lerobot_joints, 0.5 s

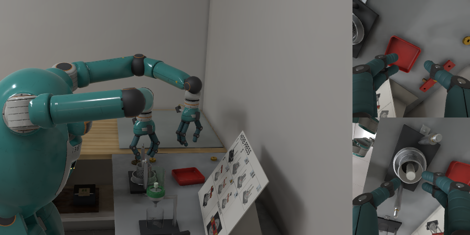R joints 110 23 -87 94 96 -75 55, 386 94 926, 3 3 -100, 79 62 4, 36, tips 0 -27 145, 12 26 146, -12 26 146. L joints 99 55 -82 78 -82 84 89, 560 203 952, 0 1 -100, 71 71 0, 45, tips 0 31 146, 12 -30 146, -12 -30 146. Torso joints 466. Base. Camera 528 -1605 1655, -1 95 -32, 100 3 5
{"right_j1.pos": 110.3, "right_j2.pos": 23.0, "right_j3.pos": -86.8, "right_j4.pos": 94.4, "right_j5.pos": 95.9, "right_j6.pos": -75.1, "right_j7.pos": 55.2, "right_grip.pos": 29, "right_thumb_x.pos": 0.0, "right_thumb_y.pos": -27.3, "right_thumb_z.pos": 145.1, "right_index_x.pos": 11.5, "right_index_y.pos": 26.0, "right_index_z.pos": 146.0, "right_middle_x.pos": -11.5, "right_middle_y.pos": 26.5, "right_middle_z.pos": 146.4, "left_j1.pos": 98.8, "left_j2.pos": 54.5, "left_j3.pos": -82.0, "left_j4.pos": 78.4, "left_j5.pos": -81.9, "left_j6.pos": 84.3, "left_j7.pos": 89.2, "left_grip.pos": 35, "left_thumb_x.pos": 0.0, "left_thumb_y.pos": 31.5, "left_thumb_z.pos": 145.7, "left_index_x.pos": 11.5, "left_index_y.pos": -30.4, "left_index_z.pos": 146.3, "left_middle_x.pos": -11.5, "left_middle_y.pos": -30.0, "left_middle_z.pos": 146.2, "t1.pos": 466.3, "forward.pos": 0.0, "left.pos": 0.0, "turn_left.pos": 0.0}

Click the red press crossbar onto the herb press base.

{"right_j1.pos": 113.7, "right_j2.pos": 24.7, "right_j3.pos": -82.9, "right_j4.pos": 84.5, "right_j5.pos": 103.0, "right_j6.pos": -82.3, "right_j7.pos": 46.4, "right_grip.pos": 30, "right_thumb_x.pos": 0.0, "right_thumb_y.pos": -27.6, "right_thumb_z.pos": 145.0, "right_index_x.pos": 11.5, "right_index_y.pos": 26.2, "right_index_z.pos": 145.9, "right_middle_x.pos": -11.5, "right_middle_y.pos": 26.9, "right_middle_z.pos": 146.4, "left_j1.pos": 98.7, "left_j2.pos": 54.4, "left_j3.pos": -82.0, "left_j4.pos": 78.3, "left_j5.pos": -81.9, "left_j6.pos": 84.3, "left_j7.pos": 89.2, "left_grip.pos": 35, "left_thumb_x.pos": 0.0, "left_thumb_y.pos": 31.2, "left_thumb_z.pos": 144.9, "left_index_x.pos": 11.5, "left_index_y.pos": -30.8, "left_index_z.pos": 146.4, "left_middle_x.pos": -11.5, "left_middle_y.pos": -30.4, "left_middle_z.pos": 146.2, "t1.pos": 466.6, "forward.pos": 0.0, "left.pos": 0.0, "turn_left.pos": 0.0}
